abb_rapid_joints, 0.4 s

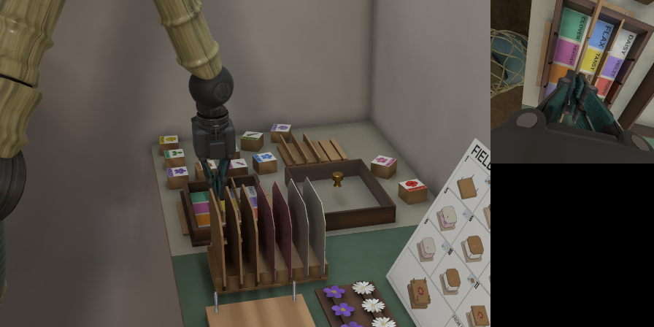R joints 146 -6 1 125 19 -20 -67, 606 -171 76, 3 5 -100, 80 -59 0, 3. Torso joints 634. Base. Camera -394 -1237 832, 64 63 -43, 69 -73 -4
MoveAbsJ [146.1,-5.8,1.5,124.6,19.3,-20.3,-67.1], vmax, fine, tool0;
g_MoveTo 3.3;
Set_torso [633.6];
Set_base [0.0,0.0,0.0];

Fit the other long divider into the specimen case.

MoveAbsJ [145.3,-5.0,1.6,124.7,19.2,-19.4,-67.4], vmax, fine, tool0;
g_MoveTo 0.0;
Set_base [0.1,0.0,0.0];
